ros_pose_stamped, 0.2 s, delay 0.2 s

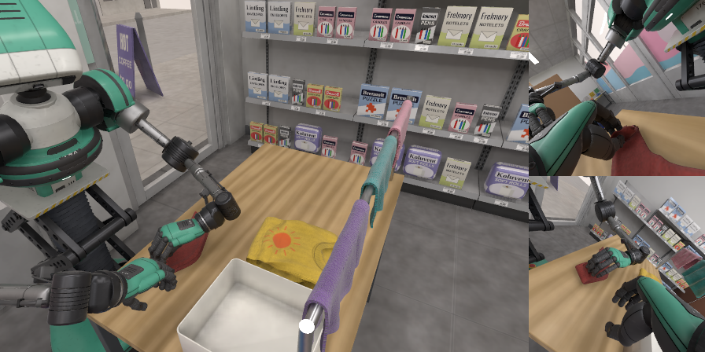R 585 -175 97, -1 17 -98, -9 98 18, 35, tips 15 22 124, 21 72 125, 4 72 125, -13 72 121, -27 75 110. L 482 -49 36, -31 -45 -84, 45 70 -55, 1, tips 15 -41 123, 21 -57 125, 4 -57 125, -13 -54 121, -28 -56 109. Base. Camera 1003 -428 666, -40 74 -55, 88 47 -2
right_pose: {position: {x: 0.5854, y: -0.1746, z: 0.0974}, orientation: {x: 0.044, y: -0.995, z: -0.088, w: 0.002}}
right_gripper: {position: 0.0352}
right_thumb: {thumb_x: 0.0146, thumb_y: 0.0216, thumb_z: 0.1241}
right_index: {index_x: 0.0212, index_y: 0.0716, index_z: 0.1253}
right_middle: {middle_x: 0.0042, middle_y: 0.0719, middle_z: 0.1253}
right_ring: {ring_x: -0.0127, ring_y: 0.0721, ring_z: 0.1215}
right_little: {little_x: -0.0270, little_y: 0.0747, little_z: 0.1095}
left_pose: {position: {x: 0.4820, y: -0.0493, z: 0.0360}, orientation: {x: -0.271, y: -0.919, z: 0.272, w: 0.086}}
left_gripper: {position: 0.0013}
left_thumb: {thumb_x: 0.0154, thumb_y: -0.0407, thumb_z: 0.1228}
left_index: {index_x: 0.0212, index_y: -0.0573, index_z: 0.1251}
left_middle: {middle_x: 0.0036, middle_y: -0.0567, middle_z: 0.1248}
left_ring: {ring_x: -0.0129, ring_y: -0.0540, ring_z: 0.1215}
left_little: {little_x: -0.0281, little_y: -0.0563, little_z: 0.1090}
base: {forward: 0.0000, left: 0.0000, turn_left: 0.000}

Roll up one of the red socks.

right_pose: {position: {x: 0.5853, y: -0.1747, z: 0.0974}, orientation: {x: 0.044, y: -0.995, z: -0.088, w: 0.002}}
right_gripper: {position: 0.0350}
right_thumb: {thumb_x: 0.0147, thumb_y: 0.0214, thumb_z: 0.1241}
right_index: {index_x: 0.0211, index_y: 0.0717, index_z: 0.1252}
right_middle: {middle_x: 0.0043, middle_y: 0.0711, middle_z: 0.1252}
right_ring: {ring_x: -0.0127, ring_y: 0.0716, ring_z: 0.1214}
right_little: {little_x: -0.0271, little_y: 0.0749, little_z: 0.1095}
left_pose: {position: {x: 0.4848, y: -0.0453, z: 0.0353}, orientation: {x: -0.277, y: -0.941, z: 0.186, w: 0.059}}
left_gripper: {position: 0.0166}
left_thumb: {thumb_x: 0.0154, thumb_y: -0.0319, thumb_z: 0.1242}
left_index: {index_x: 0.0212, index_y: -0.0617, index_z: 0.1251}
left_middle: {middle_x: 0.0036, middle_y: -0.0617, middle_z: 0.1254}
left_ring: {ring_x: -0.0129, ring_y: -0.0625, ring_z: 0.1215}
left_little: {little_x: -0.0270, little_y: -0.0648, little_z: 0.1090}
